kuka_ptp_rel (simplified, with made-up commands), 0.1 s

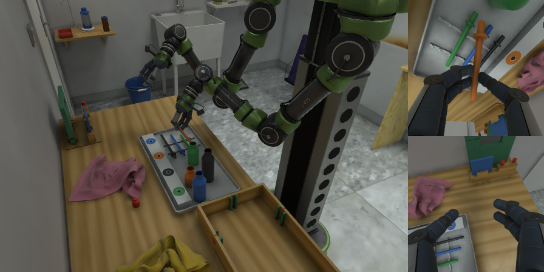R joints 37 14 133 61 -110 88, 526 -389 261, 69 -12 -71, -17 -99 0, 56, tips 0 -37 145, 12 36 147, -12 36 147. L joints -60 23 96 -51 -98 -104, 451 -203 113, 27 -12 -96, 86 48 18, 3, tips 0 10 144, 12 -11 146, -12 -10 146. Torso joints 569. Base. Camera 790 755 786, -35 -74 -58, -90 43 0

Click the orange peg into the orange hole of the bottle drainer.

R: GRIP(56.6)
L: PTP_REL {A1 -0.09, A2 -0.76, A3 0.46, A4 -2.82, A5 0.40, A6 5.59}
L: GRIP(0.0)
